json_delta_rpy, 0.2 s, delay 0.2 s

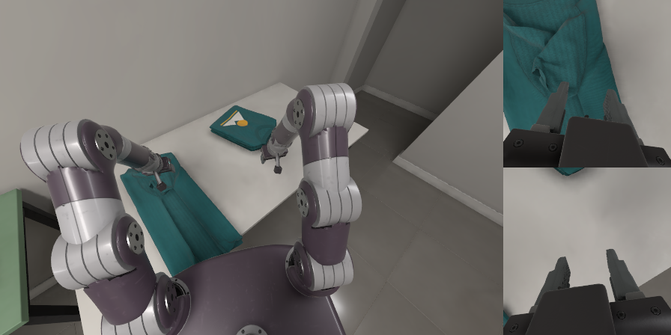R 509 -217 947, 38 1 -93, 2 -100 0, 52. L 551 234 943, 46 2 -89, 5 -100 1, 50. Base. Camera 16 -17 1562, 60 -14 -79, -23 -97 0

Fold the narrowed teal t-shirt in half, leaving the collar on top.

{"right": {"position": {"x": 0.9, "y": -0.9, "z": -0.4}, "rotation": {"roll": -0.2, "pitch": -0.3, "yaw": 0.1}}, "left": {"position": {"x": 0.0, "y": -0.4, "z": 0.4}}}
